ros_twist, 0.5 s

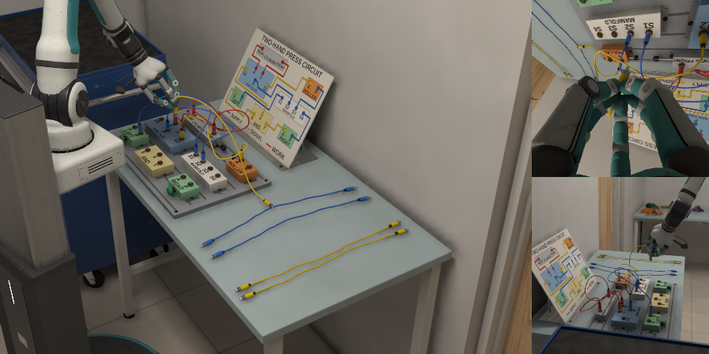R 471 98 248, 32 -48 -82, 94 26 21, 7, tips 0 -12 147, 11 -4 147, 8 10 148, -6 9 147, -10 -4 147. Base. Camera -770 -1561 1346, 58 59 -55, 71 -70 0

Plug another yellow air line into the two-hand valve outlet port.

twist: {linear: {x: -0.040, y: 0.114, z: -0.212}, angular: {x: -0.02, y: 0.06, z: -0.05}}
gripper: {position: 0.000}
thumb: {thumb_x: 0.000, thumb_y: 0.000, thumb_z: 0.000}
index: {index_x: 0.000, index_y: 0.000, index_z: 0.000}
middle: {middle_x: 0.000, middle_y: 0.000, middle_z: 0.000}
ring: {ring_x: -0.002, ring_y: 0.000, ring_z: -0.002}
little: {little_x: 0.000, little_y: 0.000, little_z: 0.000}
cmd_vel: {linear: {x: 0.000, y: 0.000}, angular: {z: 0.000}}
